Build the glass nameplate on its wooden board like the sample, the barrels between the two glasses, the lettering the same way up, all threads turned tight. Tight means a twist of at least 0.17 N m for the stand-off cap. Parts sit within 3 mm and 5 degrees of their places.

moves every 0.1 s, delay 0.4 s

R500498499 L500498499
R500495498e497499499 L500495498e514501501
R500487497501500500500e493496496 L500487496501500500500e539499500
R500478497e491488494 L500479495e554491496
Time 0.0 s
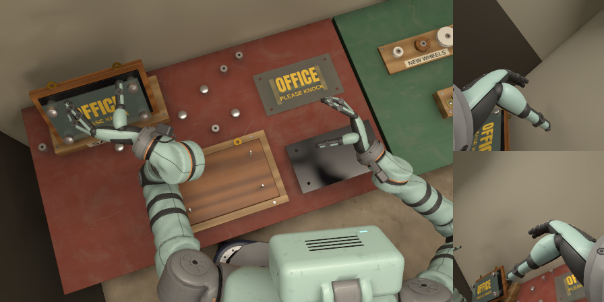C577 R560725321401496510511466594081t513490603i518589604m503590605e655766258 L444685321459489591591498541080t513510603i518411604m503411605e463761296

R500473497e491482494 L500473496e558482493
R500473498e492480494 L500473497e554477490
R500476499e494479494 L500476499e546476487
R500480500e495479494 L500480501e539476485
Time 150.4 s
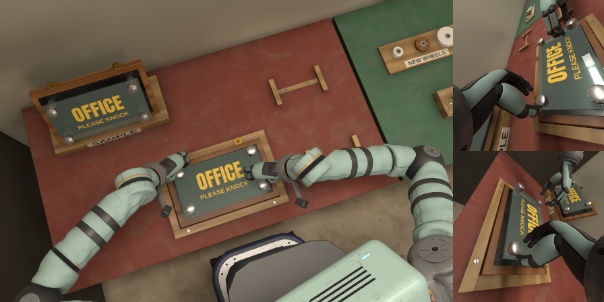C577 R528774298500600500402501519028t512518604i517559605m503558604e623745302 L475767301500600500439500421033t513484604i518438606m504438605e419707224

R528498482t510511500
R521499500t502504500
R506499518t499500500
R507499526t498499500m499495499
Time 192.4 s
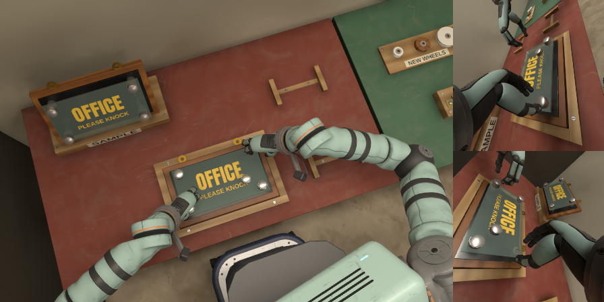C577 R527763313501600501402501521028t513519604i517559606m503560606e618745303 L483767278500600500448500414028t513481605i518440605m503440605e420722205

R500499500 L500499500
hold
L501499500
R501499499
hold
Ri500501500
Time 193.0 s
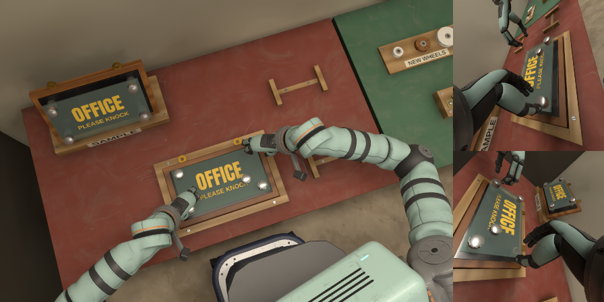C577 R527763313501600501402501521028t513519604i517559606m503560606e618745303 L483767279500600500448500414028t513481605i518440605m503440605e420722205

Rt499495501i499507501m500494496
Rt499485501i498517501m501484485
Rt499476500i496524499m502477468
Rt500476498i496521497m501485466
Ri497513497
Rm500498490
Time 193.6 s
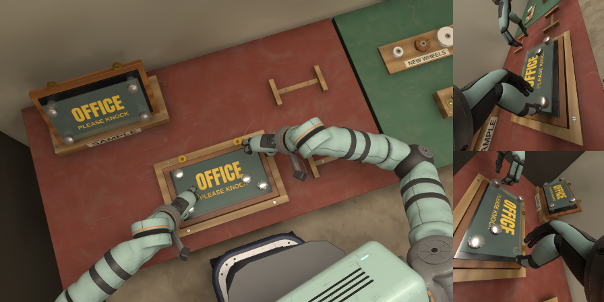C577 R527763313501600501402501521031t513516605i517564606m503556603e618745302 L483767279500600500448500414028t513481605i518440605m503440605e420723205

Rm501499494
Ri500501500
hold
Rm500500499
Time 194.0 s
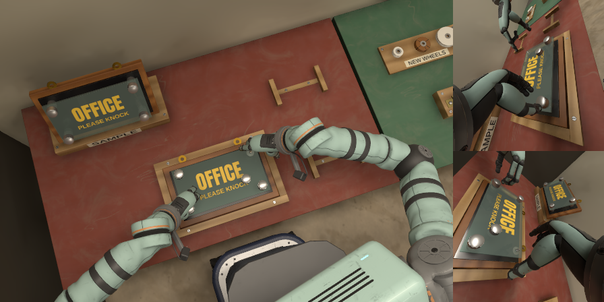C577 R527763313501600501402501521058t512492604i513587604m505538567e618745302 L483767279500600500448500414028t513481605i518440605m503440605e420723205

hold
R501499499500501501500t500509501i500496501
R501499498499504502500t500514501i500490501
R501498496497508503500t500515501i500489501
R501498495496511504500t500511500i500487500
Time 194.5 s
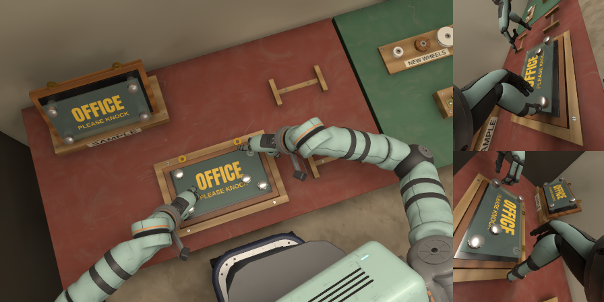C577 R527763313501600501402501521060t512490603i513589604m506537563e618745302 L483767279500600500448500414028t513481605i518440605m503440605e420723205

R502498494496513505500t500505500i500494500
R502499493495515506500t500503500i500494500
R502499493495516506500t500506500i500496500m500500499
R502498493495517506500t501500500i500498500e500513487
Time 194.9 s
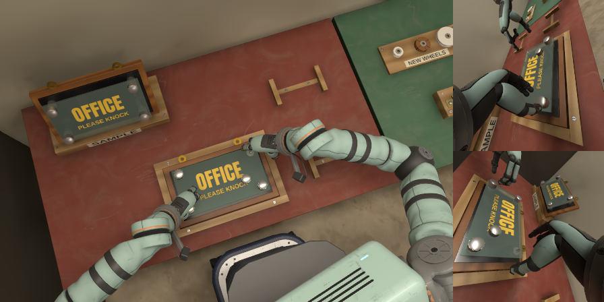C577 R527763313498600498404499528043t513502605i513580605m505537563e618747301 L483767279500600500448500414028t513481605i518440605m503440605e420723205

R501499492495517506500t500499500e499514486
R501499492495516506500t500498500e499513486
R502499493495516506500m500500501e498513486
R502499493495516506500
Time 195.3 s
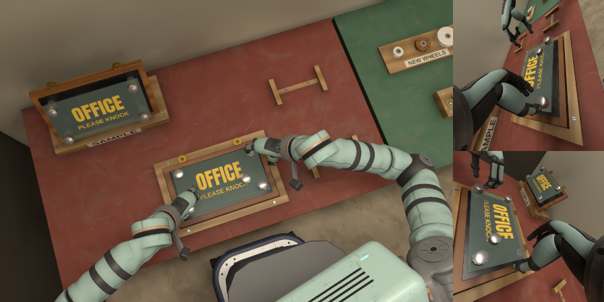C577 R527763310489599492413494549033t513508605i513571605m505537563e620751297 L483767279500600500448500414028t513481605i518440605m503440605e420723205

R502499492495516505500
R502498492495516505500
R502499493495517506500
R502500493495517506500
